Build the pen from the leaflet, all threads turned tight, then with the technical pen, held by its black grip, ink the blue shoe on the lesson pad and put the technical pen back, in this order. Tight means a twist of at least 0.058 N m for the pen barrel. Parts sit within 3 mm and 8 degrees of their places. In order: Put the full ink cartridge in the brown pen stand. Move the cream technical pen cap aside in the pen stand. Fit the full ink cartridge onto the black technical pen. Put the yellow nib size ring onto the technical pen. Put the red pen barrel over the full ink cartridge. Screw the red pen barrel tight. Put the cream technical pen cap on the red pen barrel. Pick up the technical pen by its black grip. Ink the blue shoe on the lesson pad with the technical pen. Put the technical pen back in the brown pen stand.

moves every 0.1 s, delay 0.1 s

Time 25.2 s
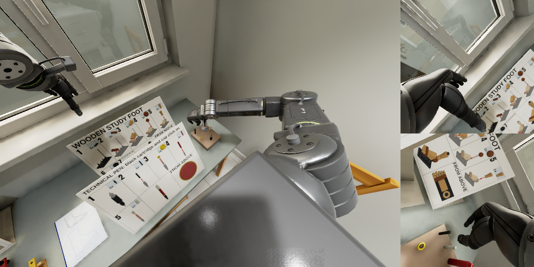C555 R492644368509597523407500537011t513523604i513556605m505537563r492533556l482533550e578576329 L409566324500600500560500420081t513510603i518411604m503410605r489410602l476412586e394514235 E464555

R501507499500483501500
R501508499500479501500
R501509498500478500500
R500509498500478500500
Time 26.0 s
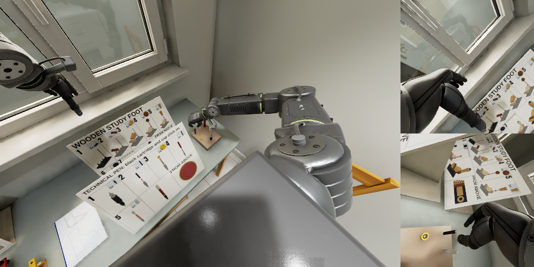C555 R492650367498597524400500491011t513523604i513556605m505537563r492533556l482533550e575573332 L409566324500600500560500420081t513510603i518411604m503410605r489410602l476412586e394514235 E464555

R500514499500484501500
R499520498
R500522498e489512501
R500520498501499500500
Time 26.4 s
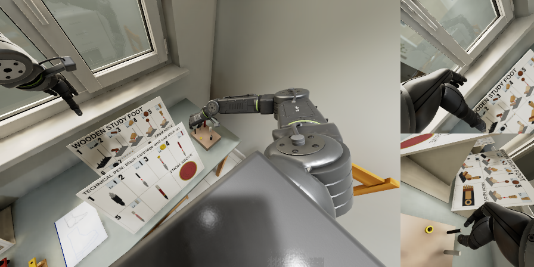C555 R492655368493597523403499474011t513523604i513556605m505537563r492533556l482533550e572577332 L409566324500600500560500420081t513510603i518411604m503410605r489410602l476412586e394514235 E464555

R500513498
hold
hold
hold
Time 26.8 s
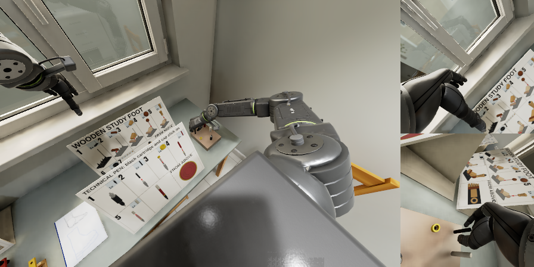C555 R492660367493597524404499474011t513523604i513556605m505537563r492533556l482533550e571579332 L409566324500600500560500420081t513510603i518411604m503410605r489410602l476412586e394514235 E464555

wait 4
R500499499
hold
hold
R499500499
R499501500
R499502500
hold
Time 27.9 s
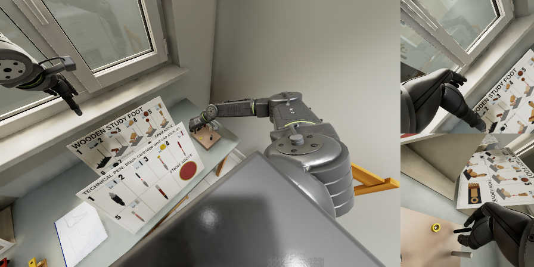C555 R492661368493597524403500474011t513523604i513556605m505537563r492533556l482533550e570579332 L409566324500600500560500420081t513510603i518411604m503410605r489410602l476412586e394514235 E464555

hold
R500500498
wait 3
Rt499505500i500495500
hold
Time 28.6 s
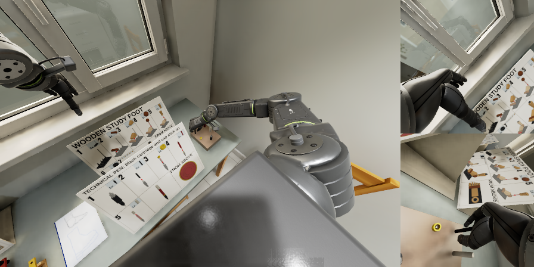C555 R492661368493597524404500474011t513523604i513556605m505537563r492533556l482533550e570579332 L409566324500600500560500420081t513510603i518411604m503410605r489410602l476412586e394514235 E464555

Rt500504500i501494500
Rt500504500i500494500
Rt500504500i500494500
Rt500504500i500494499
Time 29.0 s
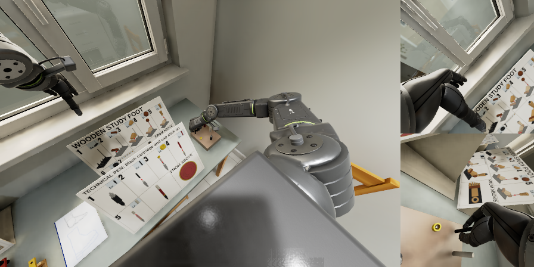C555 R492661368493597524403500474001t512529604i513548606m505537563r492533556l482533550e570579332 L409566324500600500560500420081t513510603i518411604m503410605r489410602l476412586e394514235 E464555

Rt500504500
Rt501503499i501495498m500500499r500500499
Rt501506498i501493498m500500497r500500498l500500498
Rr500500497
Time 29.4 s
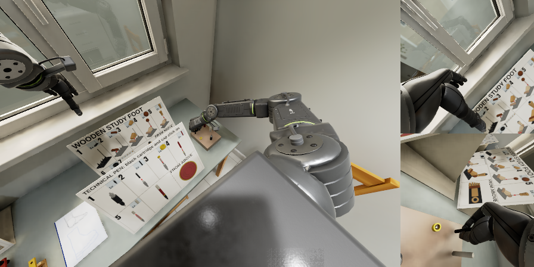C555 R492661368493597524403500474000t512530605i514546606m505537562r492533555l482533550e570579332 L409566324500600500560500420081t513510603i518411604m503410605r489410602l476412586e394514235 E464555

Rt500507498i501492498m500500497
Rm500500497r500500498l501500498
R500499499t501507498r500500498
Rm501500497r500500498l501500498
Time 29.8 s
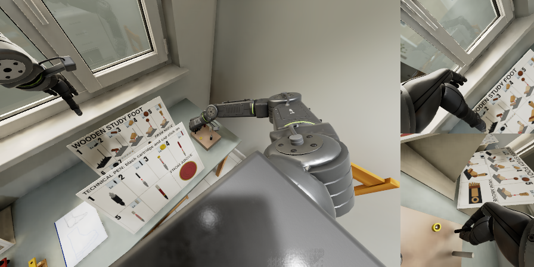C555 R492661368493597524403499474000t512530604i514545606m505537558r492533552l482533547e570579332 L409566324500600500560500420081t513510603i518411604m503410605r489410602l476412586e394514235 E464555

Rr500500498l500500498
Rt501508497m500500498
Rm499500501
Rr500501499
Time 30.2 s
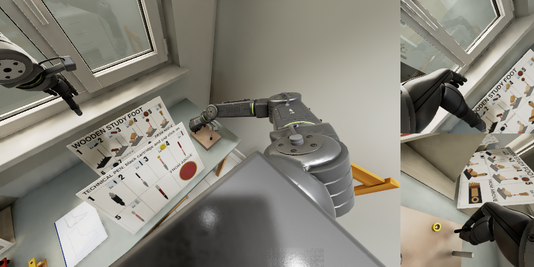C555 R492661368493597524404499474000t513531604i514546606m505537555r492533550l482533545e570579332 L409566324500600500560500420081t513510603i518411604m503410605r489410602l476412586e394514235 E464555

Rt501507498
hold
Ri502492497m500499501
hold
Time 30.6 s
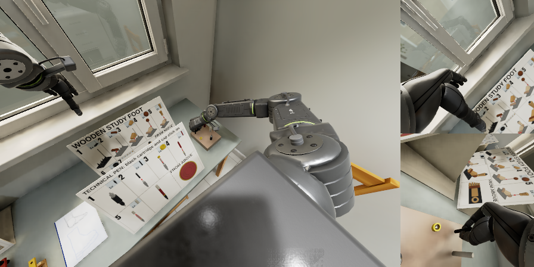C555 R492661368493597524404499474000t513531604i514545606m505537557r492534550l482533545e570579332 L409566324500600500560500420081t513510603i518411604m503410605r489410602l476412586e394514235 E464555

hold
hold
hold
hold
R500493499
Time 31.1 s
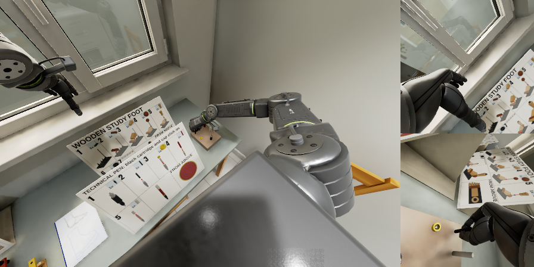C555 R492661368493597524403499474000t513531604i515545606m505536558r492534550l482533545e570579332 L409566324500600500560500420081t513510603i518411604m503410605r489410602l476412586e394514235 E464555

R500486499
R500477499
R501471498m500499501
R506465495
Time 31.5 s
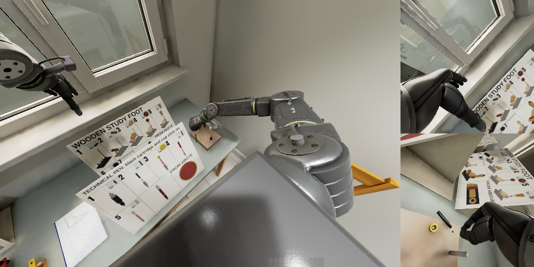C555 R492656368493597524403500474000t513533604i515542605m505536558r492534550l482533545e573576332 L409566324500600500560500420081t513510603i518411604m503410605r489410602l476412586e394514235 E464555

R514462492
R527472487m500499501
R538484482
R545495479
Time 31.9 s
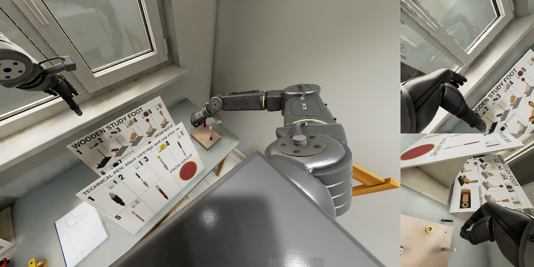C555 R498645365493597524403500474000t513533604i515542605m505534559r492534550l482533545e582568329 L409566324500600500560500420081t513510603i518411604m503410605r489410602l476412586e394514235 E464555

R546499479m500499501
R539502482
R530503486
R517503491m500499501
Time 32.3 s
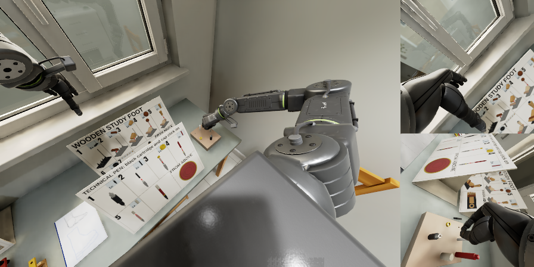C555 R512645359493597524403499474000t513533604i515542605m505533560r492534550l482533545e591562324 L409566324500600500560500420081t513510603i518411604m503410605r489410602l476412586e394514235 E464555

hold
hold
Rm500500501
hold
